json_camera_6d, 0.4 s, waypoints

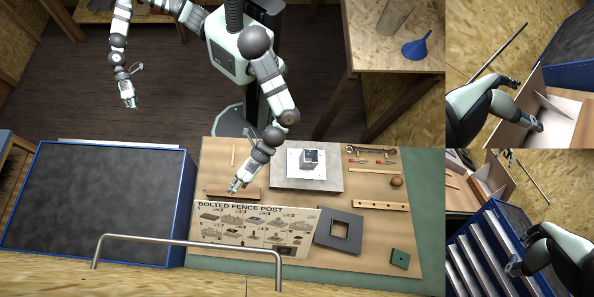R -371 -181 1101, 17 66 73, 20 70 -68, 20, tips 14 17 90, 14 62 92, 5 36 62, -8 34 56. L 54 110 859, -21 54 82, 55 -63 55, 81, tips 13 9 104, 20 -87 105, 5 -87 105, -8 -34 56. Base. Camera 1136, -9 -38 -92
{"right": {"position": [-0.371, -0.181, 1.101], "rotation": [0.965, -0.261, 0.014, 0.199, 0.702, -0.683], "gripper": 0.020, "thumb": [0.014, 0.017, 0.090], "index": [0.014, 0.062, 0.092], "middle": [0.005, 0.036, 0.062], "ring": [-0.008, 0.034, 0.056]}, "left": {"position": [0.054, 0.110, 0.859], "rotation": [-0.808, -0.564, 0.169, 0.552, -0.626, 0.551], "gripper": 0.081, "thumb": [0.013, 0.009, 0.104], "index": [0.020, -0.087, 0.105], "middle": [0.005, -0.087, 0.105], "ring": [-0.008, -0.034, 0.056]}, "base": [0.000, 0.000, 0.000]}

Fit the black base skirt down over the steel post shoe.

{"right": {"position": [-0.370, -0.181, 1.101], "rotation": [0.965, -0.260, 0.015, 0.200, 0.702, -0.683], "gripper": 0.020, "thumb": [0.014, 0.016, 0.090], "index": [0.014, 0.062, 0.091], "middle": [0.005, 0.037, 0.062], "ring": [-0.008, 0.034, 0.055]}, "left": {"position": [0.150, 0.129, 0.835], "rotation": [-0.966, -0.247, -0.080, 0.138, -0.750, 0.647], "gripper": 0.081, "thumb": [0.013, 0.008, 0.104], "index": [0.020, -0.088, 0.105], "middle": [0.005, -0.088, 0.105], "ring": [-0.008, -0.034, 0.055]}, "base": [0.000, 0.000, 0.000]}
